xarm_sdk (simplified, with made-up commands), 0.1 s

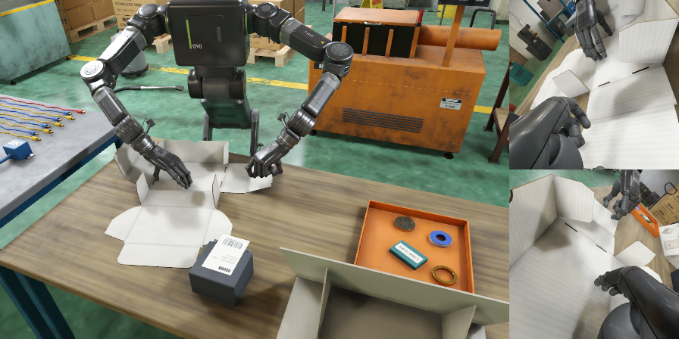R 520 -54 14, 3 4 -100, 13 99 4, 96, tips 15 -15 121, 21 106 124, 4 106 125, -12 106 122, -28 104 102. L 502 252 28, 6 -9 -99, -45 89 -10, 34, tips 14 -12 110, 16 -79 109, 6 -44 74, -10 -40 66, -22 -39 60. Base. Camera 1489 363 778, -80 -11 -59, -11 99 -4
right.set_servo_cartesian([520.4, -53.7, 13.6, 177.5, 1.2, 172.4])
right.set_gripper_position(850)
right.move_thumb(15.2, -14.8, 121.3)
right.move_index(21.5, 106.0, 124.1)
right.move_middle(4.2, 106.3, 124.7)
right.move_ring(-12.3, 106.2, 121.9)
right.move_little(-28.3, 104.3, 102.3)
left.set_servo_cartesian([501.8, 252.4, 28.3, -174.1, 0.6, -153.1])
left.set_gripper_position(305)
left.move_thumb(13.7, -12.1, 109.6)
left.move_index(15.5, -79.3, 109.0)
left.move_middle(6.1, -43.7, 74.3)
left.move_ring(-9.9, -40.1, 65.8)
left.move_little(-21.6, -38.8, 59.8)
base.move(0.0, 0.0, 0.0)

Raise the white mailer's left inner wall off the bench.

right.set_servo_cartesian([515.3, -57.5, -6.3, 179.8, 0.1, 172.9])
right.set_gripper_position(801)
right.move_thumb(12.6, -8.0, 122.8)
right.move_index(21.5, 105.9, 124.5)
right.move_middle(4.9, 91.0, 127.6)
right.move_ring(-12.3, 106.4, 121.9)
right.move_little(-27.9, 103.9, 102.6)
left.set_servo_cartesian([500.0, 235.9, 44.0, -174.0, 0.0, -154.1])
left.set_gripper_position(166)
left.move_thumb(19.4, -17.4, 107.2)
left.move_index(15.2, -79.4, 109.0)
left.move_middle(6.1, -43.7, 74.4)
left.move_ring(-10.0, -40.3, 66.3)
left.move_little(-21.3, -38.8, 59.9)
base.move(-0.1, 0.1, 0.0)
